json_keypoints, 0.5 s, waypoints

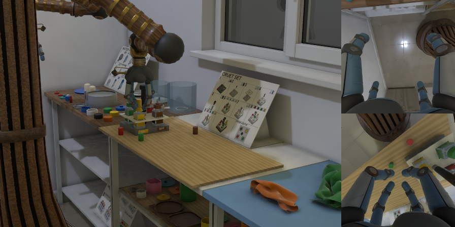R 419 -89 166, 1 0 -100, 98 19 1, 36, tips 0 -28 178, 28 0 178, 0 28 178, -28 0 179. L 110 654 310, 0 0 -100, 66 -75 0, 195, tips 0 110 179, 110 0 179, 0 -110 179, -110 0 179. Base. Camera -548 -2062 698, 48 84 -25, 87 -49 0
{"right": {"points": [418.5, -89.1, 286.5, 391.8, -94.7, 166.3, 447.0, -83.9, 166.7], "thumb": [0.0, -27.7, 178.3], "index": [28.0, -0.5, 178.4], "middle": [0.3, 28.2, 178.3], "ring": [-28.1, -0.3, 179.0]}, "left": {"points": [110.6, 653.7, 429.9, 181.4, 573.1, 309.5, 39.5, 735.2, 310.3], "thumb": [0.0, 109.7, 178.9], "index": [109.7, 0.0, 178.9], "middle": [0.0, -109.8, 178.8], "ring": [-109.8, 0.0, 178.8]}, "base": [0.0, 0.0, 0.000]}

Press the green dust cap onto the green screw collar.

{"right": {"points": [405.8, -121.2, 206.8, 379.5, -131.0, 86.8, 432.5, -112.5, 86.8], "thumb": [0.0, -27.0, 177.9], "index": [27.5, -0.5, 177.9], "middle": [0.3, 28.1, 177.6], "ring": [-28.0, -0.4, 179.0]}, "left": {"points": [110.7, 654.0, 429.7, 181.5, 573.4, 309.3, 39.6, 735.5, 310.1]}, "base": [0.0, 0.1, 0.000]}
